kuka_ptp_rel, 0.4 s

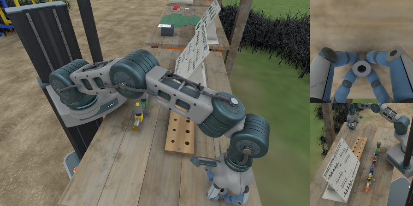R joints 7 -31 61 50 0 68 -64, 707 192 31, 0 0 -100, 5 100 0, 31, tips 0 -25 158, 26 0 158, 0 25 158, -24 0 158. Torso joints 580. Base. Camera 776 -108 588, -61 46 -65, 61 79 -2

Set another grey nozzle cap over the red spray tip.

GRIP(13.1)
SET_thumb({thumb_x 0.0, thumb_y 13.1, thumb_z -6.2})
SET_index({index_x -17.8, index_y 0.0, index_z -9.1})
SET_middle({middle_x 0.0, middle_y -19.2, middle_z -10.1})
SET_ring({ring_x 17.1, ring_y 0.0, ring_z -9.8})
